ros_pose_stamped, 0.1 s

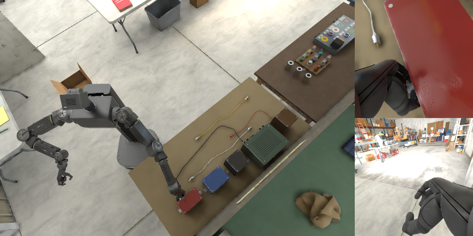R 501 -202 219, 51 50 -70, 70 -71 0, 20, tips 13 17 90, 14 62 92, 5 37 62, -8 33 56, -18 33 50. L 579 569 34, 63 -20 -75, 60 -49 63, 5, tips 11 -28 89, 15 -52 92, 5 -38 53, -9 -36 47, -19 -35 42. Base. Camera 667 724 1674, -41 -11 -91, -4 99 -10
right_pose: {position: {x: 0.5010, y: -0.2017, z: 0.2191}, orientation: {x: -0.853, y: -0.352, z: -0.358, w: 0.147}}
right_gripper: {position: 0.0196}
right_thumb: {thumb_x: 0.0134, thumb_y: 0.0172, thumb_z: 0.0904}
right_index: {index_x: 0.0140, index_y: 0.0618, index_z: 0.0915}
right_middle: {middle_x: 0.0051, middle_y: 0.0370, middle_z: 0.0623}
right_ring: {ring_x: -0.0082, ring_y: 0.0335, ring_z: 0.0556}
right_little: {little_x: -0.0179, little_y: 0.0329, little_z: 0.0501}
left_pose: {position: {x: 0.5787, y: 0.5686, z: 0.0341}, orientation: {x: 0.828, y: 0.436, z: 0.247, w: 0.251}}
left_gripper: {position: 0.0045}
left_thumb: {thumb_x: 0.0107, thumb_y: -0.0278, thumb_z: 0.0893}
left_index: {index_x: 0.0148, index_y: -0.0516, index_z: 0.0919}
left_middle: {middle_x: 0.0053, middle_y: -0.0383, middle_z: 0.0527}
left_ring: {ring_x: -0.0087, ring_y: -0.0365, ring_z: 0.0470}
left_little: {little_x: -0.0185, little_y: -0.0353, little_z: 0.0423}
base: {forward: 0.0000, left: 0.0000, turn_left: 0.000}

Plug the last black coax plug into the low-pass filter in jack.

right_pose: {position: {x: 0.5024, y: -0.2006, z: 0.2187}, orientation: {x: -0.853, y: -0.352, z: -0.357, w: 0.146}}
right_gripper: {position: 0.0197}
right_thumb: {thumb_x: 0.0130, thumb_y: 0.0162, thumb_z: 0.0903}
right_index: {index_x: 0.0138, index_y: 0.0621, index_z: 0.0916}
right_middle: {middle_x: 0.0051, middle_y: 0.0363, middle_z: 0.0617}
right_ring: {ring_x: -0.0083, ring_y: 0.0334, ring_z: 0.0555}
right_little: {little_x: -0.0173, little_y: 0.0329, little_z: 0.0494}
left_pose: {position: {x: 0.5825, y: 0.5711, z: 0.0339}, orientation: {x: 0.828, y: 0.433, z: 0.255, w: 0.250}}
left_gripper: {position: 0.0000}
left_thumb: {thumb_x: 0.0181, thumb_y: -0.0524, thumb_z: 0.0725}
left_index: {index_x: 0.0209, index_y: -0.0262, index_z: 0.0717}
left_middle: {middle_x: 0.0053, middle_y: -0.0383, middle_z: 0.0519}
left_ring: {ring_x: -0.0088, ring_y: -0.0365, ring_z: 0.0470}
left_little: {little_x: -0.0182, little_y: -0.0353, little_z: 0.0424}
base: {forward: 0.0001, left: 0.0002, turn_left: 0.000}
